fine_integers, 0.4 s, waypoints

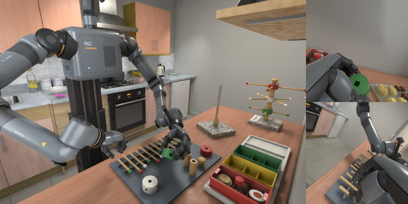R 403 -145 90, -8 23 -97, -1 97 23, 22, tips 17 28 124, 25 66 125, 6 66 125, -13 40 67. L 604 -46 131, 4 -90 -43, -99 3 -14, 46, tips 16 -14 123, 26 -77 125, 6 -77 124, -13 -42 57. Base. Camera 872 -457 474, -62 72 -30, 76 65 0
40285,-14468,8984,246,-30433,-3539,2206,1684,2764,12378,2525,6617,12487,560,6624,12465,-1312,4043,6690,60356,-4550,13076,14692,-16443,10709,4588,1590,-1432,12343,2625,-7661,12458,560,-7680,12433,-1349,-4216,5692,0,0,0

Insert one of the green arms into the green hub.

42683,-12803,5849,-2359,-31367,-2976,2188,1727,2729,12317,2508,6619,12420,560,6614,12410,-1314,4059,6735,57921,-2753,17302,11877,-15051,12404,3113,2190,-5532,11043,2425,-5360,11958,560,-5481,11723,-1349,-4316,5592,-2,0,1
